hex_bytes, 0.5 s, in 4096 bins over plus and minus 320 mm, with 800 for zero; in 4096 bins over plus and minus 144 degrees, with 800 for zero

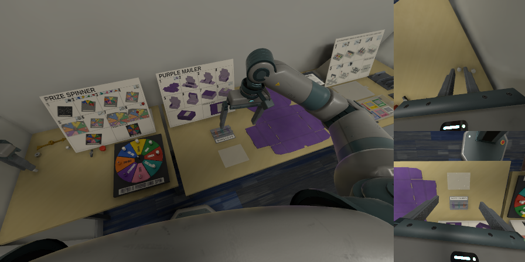R 172 499 371, 0 100 0, -99 0 -17, 128. L -785 670 242, 0 99 -10, -100 0 4, 27. Base. Camera 1518, 0 83 55, 100 0 0

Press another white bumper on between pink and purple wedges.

8008008008008008000007F57FE877800800800C9D800800800
